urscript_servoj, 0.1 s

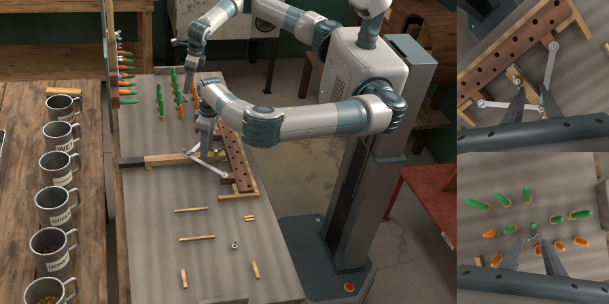R joints 89 63 -93 113 -100 83 -108, 573 -383 89, 13 -5 -99, -35 -94 0, 42. L joints 98 17 -106 101 -85 75 53, 566 13 80, 0 0 -100, 50 87 0, 36. Torso joints 742. Base. Camera 861 1321 1204, -21 -74 -64, -97 21 8
servoj([1.5543, 1.0978, -1.6297, 1.9728, -1.7425, 1.4570, -1.8930]) # right
rq_move(171) # right
servoj([1.7047, 0.2932, -1.8493, 1.7613, -1.4885, 1.3143, 0.9166]) # left
rq_move(184) # left
set_torso([0.742])
set_base([0.000, 0.000, 0.0000])

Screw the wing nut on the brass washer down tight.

servoj([1.5546, 1.0990, -1.6293, 1.9743, -1.7421, 1.4566, -1.8933]) # right
servoj([1.7093, 0.2545, -1.8488, 1.7963, -1.4995, 1.3084, 1.1223]) # left
set_base([0.000, 0.000, -0.0004])
